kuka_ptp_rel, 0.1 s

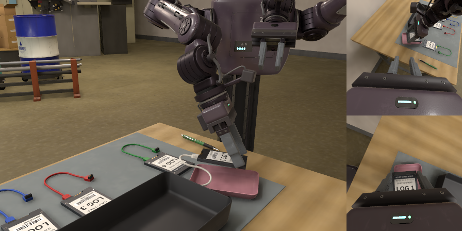R joints 104 19 -121 50 -46 39 -121, 718 -123 916, 22 44 -87, 97 -22 13, 69. L joints 123 22 -95 114 -73 -14 166, 516 -29 1071, 69 -21 -69, -31 -95 -2, 29. Torso joints 641. Camera 1346 -235 1222, -94 -4 -33, -4 100 0

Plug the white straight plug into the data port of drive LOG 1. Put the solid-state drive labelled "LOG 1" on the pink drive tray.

R: PTP_REL {A1 -1.35, A2 -2.49, A3 -1.20, A4 -4.20, A5 0.82, A6 1.92, A7 -0.07}
R: GRIP(58.9)
